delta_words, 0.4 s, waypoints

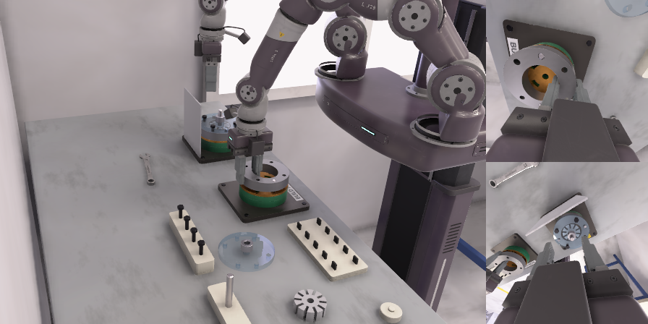R -63 474 1333, 0 100 0, -8 0 100, 56. L 46 605 1053, 1 100 -1, -92 1 -39, 30. Base. Camera 1527, 3 47 88, 100 -6 0

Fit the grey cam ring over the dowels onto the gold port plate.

R right 0 L right 1 down 5 away 1 tipright 1 close 30 B500500500
